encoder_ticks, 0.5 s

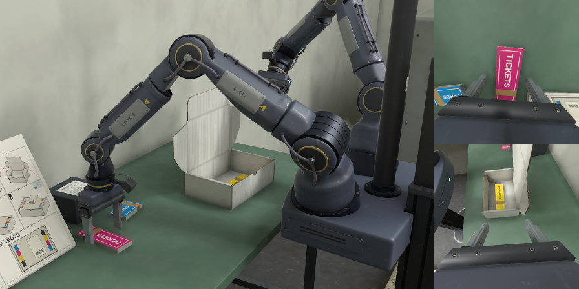R joints -1 31 -31 93 36 75 48, 462 -243 983, 0 67 -74, 100 0 0, 80. L joints 8 54 -32 76 10 46 -31, 521 424 808, 0 0 -100, -1 100 0, 87. Torso joints 523. Base. Camera -388 1267 1483, 53 -78 -34, -82 -57 1
2040,2405,1699,3102,2461,2900,2590,80,2136,2657,1688,2917,2161,2567,1691,87,523,0,0,2048

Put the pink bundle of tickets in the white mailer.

2040,2405,1699,3102,2461,2900,2590,80,2142,2666,1692,2916,2162,2557,1688,87,523,0,0,2048
